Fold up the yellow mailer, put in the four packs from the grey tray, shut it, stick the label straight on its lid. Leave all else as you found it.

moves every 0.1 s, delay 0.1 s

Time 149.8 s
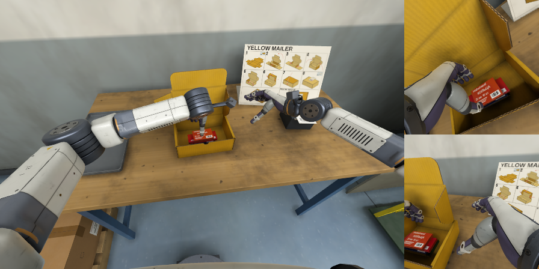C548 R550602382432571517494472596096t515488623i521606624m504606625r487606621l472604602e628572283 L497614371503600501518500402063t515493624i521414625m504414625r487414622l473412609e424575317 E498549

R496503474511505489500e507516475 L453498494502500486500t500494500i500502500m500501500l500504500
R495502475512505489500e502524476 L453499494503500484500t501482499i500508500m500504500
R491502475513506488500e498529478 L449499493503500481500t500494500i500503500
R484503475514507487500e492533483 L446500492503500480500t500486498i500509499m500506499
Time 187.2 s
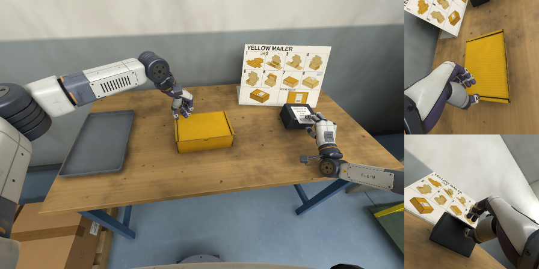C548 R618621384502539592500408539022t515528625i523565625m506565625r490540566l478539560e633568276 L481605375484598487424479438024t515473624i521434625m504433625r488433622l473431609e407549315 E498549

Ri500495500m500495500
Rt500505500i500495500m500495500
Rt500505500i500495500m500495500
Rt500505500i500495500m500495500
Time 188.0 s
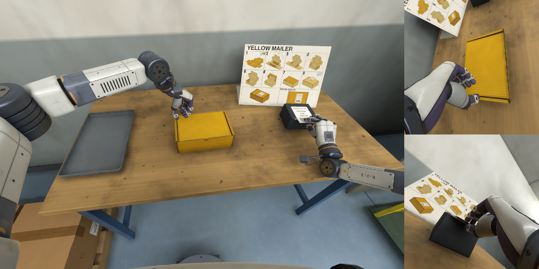C548 R618621384502539592500408539000t515539625i524554626m506554626r490541566l478539560e634567276 L481605375484598487424479438024t515473624i521434625m504433625r488433622l473431609e407549315 E498549

Rt501514494i498495497m500494496r500500497l501500497
Rt502517492i498493496m500492495
Rt501516494r500500497
Ri499492497m499492496r500500497l501500498
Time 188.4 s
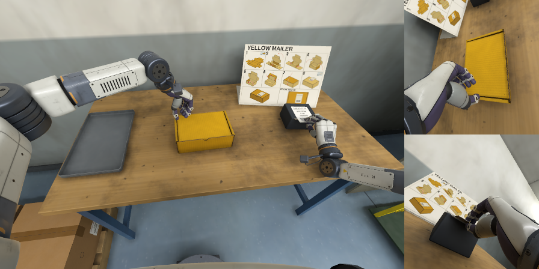C548 R618621384502539592500408539000t515542624i523554625m507554625r490540563l479539557e633568276 L481605375484598487424479438024t515473624i521434625m504433625r488433622l473431609e407549315 E498549

R500496497l501500498
R500486493r500500497l500500498
R500478489m499491496r500500497l500500498 L500500500
R500474484l500500498
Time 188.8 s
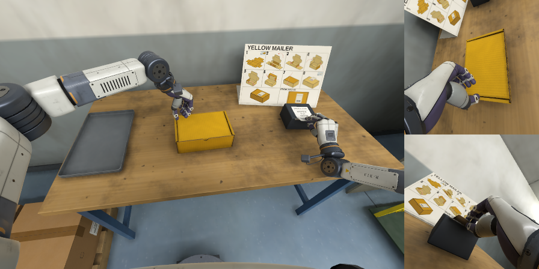C548 R618618382502539592500408539000t515543624i524553625m506553625r490540560l479539555e634566274 L481605375484598487424479438024t515473624i521434625m504433625r488433622l473431609e407549314 E498549

R497470484r500501497l500501498
R493461486500498500500
R482459489
R468466491501497500500i498492497r500501499l500501499
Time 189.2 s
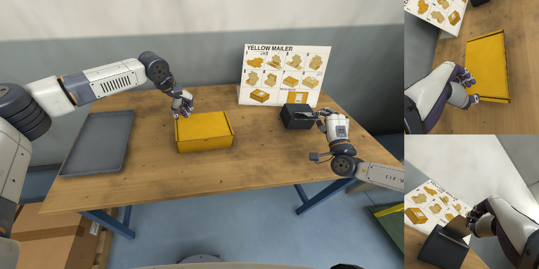C548 R616605377501539592500408539000t515543624i524553625m506553625r490541557l478540552e639559265 L481605375484598487424479438024t515473624i521434625m504433625r488433622l473431609e407549315 E498549

R454480494501497500500
R448491498501497500500
R445498500501497500500r499501499l500501499e494507520
R445500500e492509524
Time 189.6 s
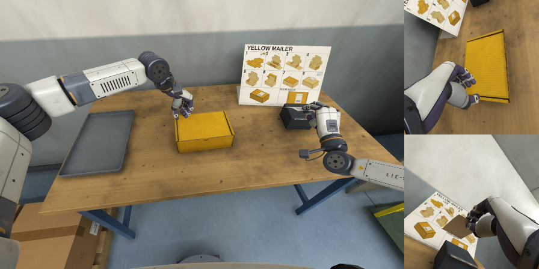C548 R599597375498538592499408538000t515542624i524553625m506553625r490542557l478541552e640558263 L481605375484598487424479438024t515473624i521434625m504433625r488433622l473431609e407549315 E498549

R445500500501498500500e490510527
R445500499501498501500e488512528
R445500499501497501500e486513529
R446500499501497500500e484514529
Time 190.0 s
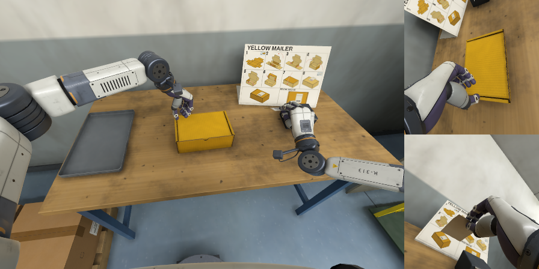C548 R577597375495537593498407537000t515543624i524553625m506553625r490542556l478542551e636562273 L481605375484598487424479438024t515473624i521434625m504433625r488433622l473431609e407549315 E498549

R445501500501497500500e481516531
R445500500501498500500e478515533
R444500500500497500500
R445499499500497500500
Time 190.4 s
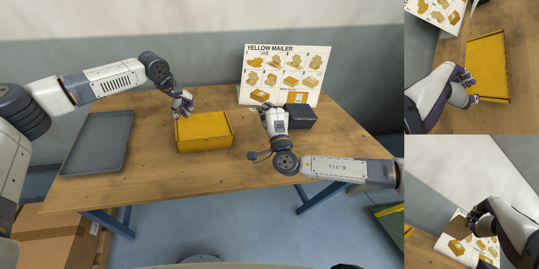C548 R555597374492536593497407536000t515543624i524553625m506553625r490542556l478542551e628568286 L481605375484598487424479438024t515473624i521434625m504433625r488433622l473431609e407549315 E498549

R446500499501497500500
R446500499e467518530
R446501499501498500500e464514531
R445502499501497500500e461514529
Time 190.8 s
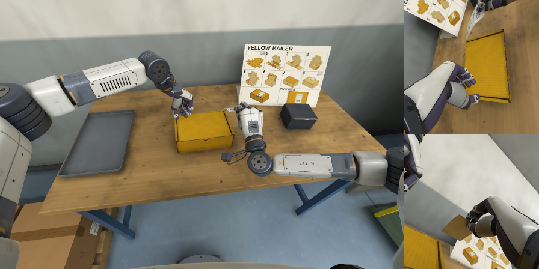C548 R533597374489535593496406535000t515543624i524553625m506553625r490542556l478542551e617575297 L481605375484598487424479438024t515473624i521434625m504433625r488433622l473431609e407549315 E498549

R445505498e460517525
R446508497500498500500e458519521
R458512497500498500500e465516515
R477517498
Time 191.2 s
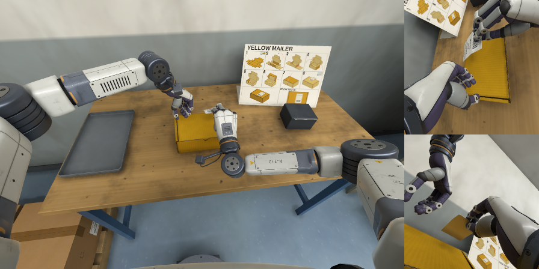C548 R512599373486534593495406534000t515543624i524553625m506553625r490542556l478542551e601581308 L481605375484598487424479438024t515473624i521434625m504433625r488433622l473431609e407549315 E498549

R495521497
R502521495498500500500
R502521493496500499500
R501520492494500499500
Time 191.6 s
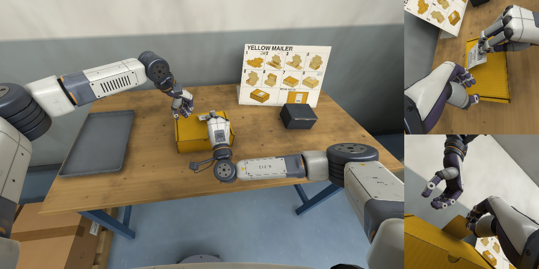C548 R508607372485536592494407535000t515543624i524553625m506553625r490542556l478542551e595586308 L481605375484598487424479438024t515473624i521434625m504433625r488433622l473431609e407549315 E498549

R501520491493500499500t502513495r500501500e502504497
R502519491492500499500e502502498
R502514493493500499500
R501507497
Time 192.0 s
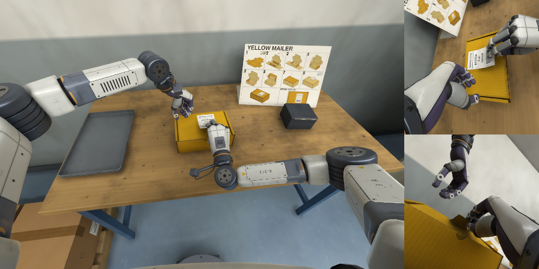C548 R509615368486544588493410544000t515542624i524553625m506553625r490543556l478542551e596588307 L481604375484598487424479438024t515473624i521434625m504433625r488433622l473431609e407549315 E498549

R500502499
R500500499499500500500
hold
hold
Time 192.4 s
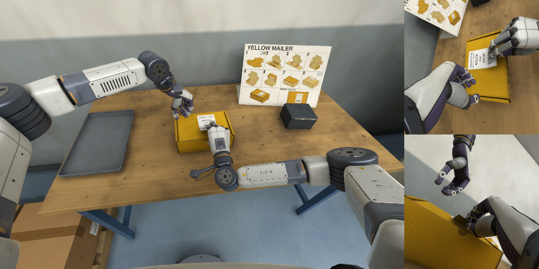C548 R509616368486547587493412546000t515542624i524553625m506553625r490543556l478542551e596588307 L481604375484598487424479438024t515473624i521434625m504433625r488433622l473431609e407549315 E498549

L516505506
L531510512
L542515515500501500500
L541516514
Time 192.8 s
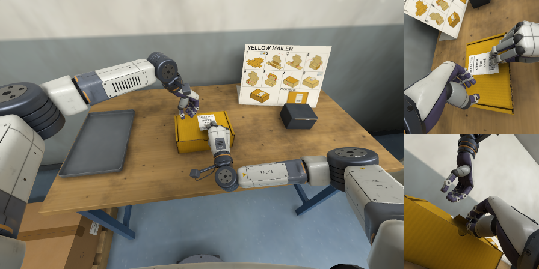C548 R509616368486547587492412546000t515542624i524553625m506553625r490543556l478542551e597588307 L488607378484598486424479438024t515473624i521434625m504433625r488433622l473431609e413550317 E498549

L538517510
L533518506
L520518503
L508517501
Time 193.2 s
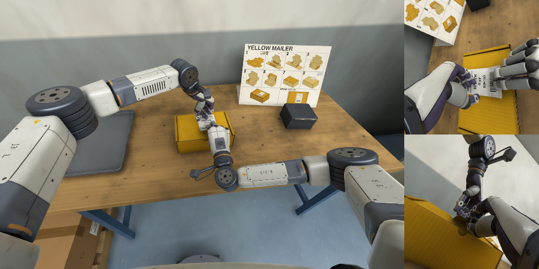C548 R509616368486547587492412546000t516542624i524553625m506553625r490543556l478542551e596588307 L503614382484598486424479439024t515473624i521434625m504433625r488433622l473431609e428555322 E498549

L500516500e500505499
Rt501510496i498494498m500494497 L499517499
R500498501t500504499i499498499m500498499 L498517498
R500496502t500499500i500501500m500501500 Li500495502
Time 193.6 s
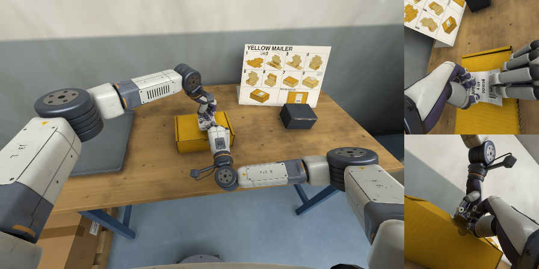C548 R509616368486547587492412546000t516542624i524553625m506553625r490543556l478542551e596588307 L504617384485598488424481438020t515473624i521438623m504437624r488434622l473431609e430556322 E498549

R500495503t500497500i501504500m500503500 Li501493503m500495503r500499500
R500495503t500495500i501506500m500506500 Li501492503m500494503
R499496503t500493499i500507500m500508500r500498503l501498503 Li501491504m500493503
R499496502t499493499r500499503l500499503 Li501490504
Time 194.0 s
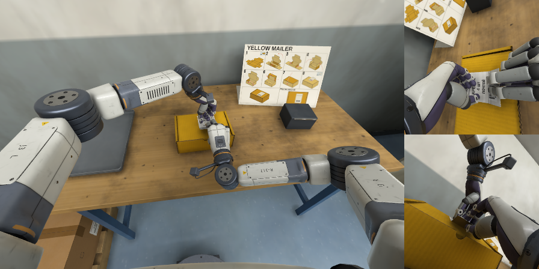C548 R509614369486547587492412546006t516536625i524557625m506557625r490543556l478542551e596587308 L504616384486598489424482438020t515473624i521439623m504437624r488433622l473431609e430557322 E498549

R500498497t499495499r500498507l500499504 Li501489504m499492503
R502499491t499497499r500500504l500499502 Li501487503m499492503
R503500485t499501499r500499503l501498504 Li501486503m499492503
R503499482t499503499r500500502 Li501484503m499491504
